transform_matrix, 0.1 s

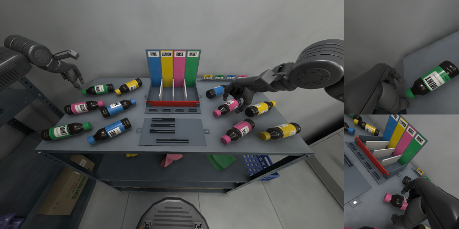R 468 -215 993, 0 7 -100, 93 37 2, 35, tips 15 14 124, 16 85 125, 6 44 74, -10 40 66, -21 39 60. L 625 473 968, 3 1 -100, -95 -31 -4, 24, tips 15 -20 124, 15 -74 125, 6 -43 74, -10 -41 66, -21 -39 60. Base. Head 2 40. Camera 143 3 1289, 67 2 -74, 3 -100 0
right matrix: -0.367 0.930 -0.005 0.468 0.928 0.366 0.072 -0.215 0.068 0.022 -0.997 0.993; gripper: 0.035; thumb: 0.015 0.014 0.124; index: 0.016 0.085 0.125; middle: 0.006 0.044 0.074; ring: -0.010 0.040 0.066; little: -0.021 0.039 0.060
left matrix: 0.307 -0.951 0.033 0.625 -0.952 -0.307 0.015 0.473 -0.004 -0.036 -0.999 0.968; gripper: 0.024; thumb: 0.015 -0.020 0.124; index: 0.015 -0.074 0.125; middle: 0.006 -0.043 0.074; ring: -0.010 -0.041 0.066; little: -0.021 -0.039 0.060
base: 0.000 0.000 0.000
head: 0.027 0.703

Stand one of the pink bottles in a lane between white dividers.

right matrix: -0.531 0.847 0.021 0.484 0.847 0.531 0.030 -0.185 0.014 0.034 -0.999 0.972; gripper: 0.028; thumb: 0.015 0.017 0.124; index: 0.016 0.074 0.125; ring: -0.010 0.040 0.065
left matrix: 0.308 -0.951 0.034 0.624 -0.952 -0.307 0.014 0.473 -0.003 -0.036 -0.999 0.968; middle: 0.006 -0.044 0.074; little: -0.021 -0.040 0.059
